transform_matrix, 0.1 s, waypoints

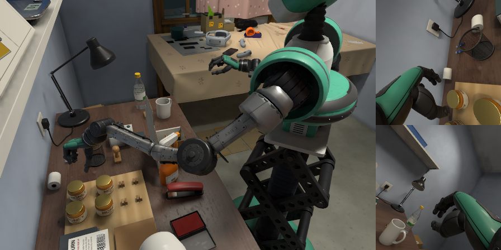R 467 -286 265, 75 34 -57, 51 24 82, 13, tips 15 33 124, 24 61 125, 7 61 125, -10 40 66, -22 39 59. L 630 478 153, 7 33 -94, -100 3 -6, 60, tips 15 -9 125, 24 -84 126, 7 -84 125, -10 -40 66, -21 -39 59. Base. Camera -51 871 821, 40 -70 -58, -87 -50 0
right matrix: -0.414 0.515 0.751 0.467 0.910 0.240 0.337 -0.286 -0.006 0.823 -0.568 0.265; gripper: 0.013; thumb: 0.015 0.033 0.124; index: 0.024 0.061 0.125; middle: 0.007 0.061 0.125; ring: -0.010 0.040 0.066; little: -0.022 0.039 0.059
left matrix: -0.003 -0.998 0.068 0.630 -0.942 0.025 0.334 0.478 -0.335 -0.063 -0.940 0.153; gripper: 0.060; thumb: 0.015 -0.009 0.125; index: 0.024 -0.084 0.126; middle: 0.007 -0.084 0.125; ring: -0.010 -0.040 0.066; little: -0.021 -0.039 0.059
base: 0.000 0.000 0.000

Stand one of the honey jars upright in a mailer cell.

right matrix: -0.414 0.515 0.750 0.467 0.910 0.237 0.340 -0.286 -0.003 0.824 -0.567 0.266; little: -0.021 0.039 0.059
left matrix: -0.013 -0.998 0.059 0.639 -0.915 0.036 0.402 0.504 -0.404 -0.048 -0.914 0.100; gripper: 0.059; middle: 0.007 -0.085 0.125; little: -0.021 -0.040 0.059
base: 0.000 0.000 -0.001
